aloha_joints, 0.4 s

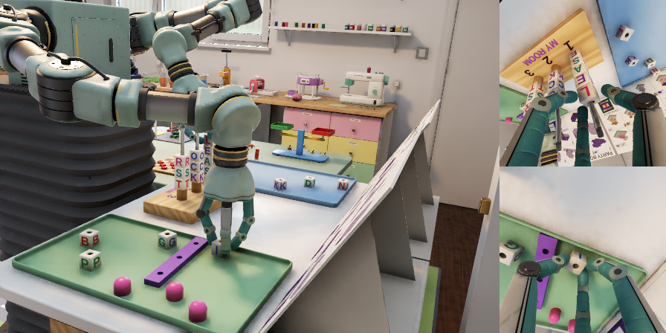R joints 76 28 -78 56 110 -105 68, 631 -273 33, 0 0 -100, 99 -13 0, 22, tips 0 -30 148, 10 7 148, -11 7 148. L joints 108 11 -110 129 92 -93 59, 436 -9 159, 50 -5 -87, 4 100 -3, 34, tips 0 40 147, 15 -9 147, -15 -9 147. Torso joints 345. Base. Camera 959 -946 395, -38 88 -28, 91 41 5
[1.886, 0.192, -1.927, 2.246, 1.608, -1.618, 1.027, 0.24, 0.000, 0.040, 0.147, 0.015, -0.009, 0.147, -0.015, -0.009, 0.147, 1.323, 0.493, -1.369, 0.981, 1.915, -1.837, 1.188, 0.15, 0.000, -0.030, 0.148, 0.010, 0.007, 0.148, -0.011, 0.007, 0.148, 0.345, 0.000, 0.000, 0.000]

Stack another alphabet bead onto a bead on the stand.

[1.960, 0.195, -1.888, 2.258, 1.693, -1.609, 1.009, 0.24, 0.000, 0.041, 0.147, 0.015, -0.009, 0.147, -0.015, -0.009, 0.147, 1.418, 0.568, -1.402, 1.211, 2.055, -1.963, 1.394, 0.05, 0.000, -0.021, 0.145, 0.007, 0.000, 0.145, -0.010, 0.002, 0.147, 0.345, 0.000, 0.000, 0.000]
